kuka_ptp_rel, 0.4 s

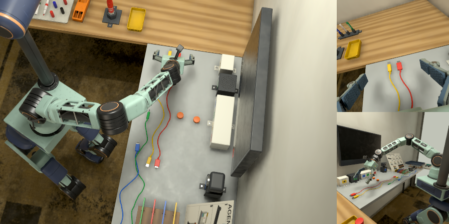R joints -9 60 60 97 -10 26 115, 280 570 107, -33 64 -69, 89 45 -1, 138. Torso joints 315. Base. Camera 735 -241 1721, -18 32 -93, 83 56 3

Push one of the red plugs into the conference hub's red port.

PTP_REL {A1 -0.86, A2 2.09, A3 1.83, A4 -1.53, A5 -3.40, A6 -2.84, A7 4.67}
SET_torso({t1 1.2})
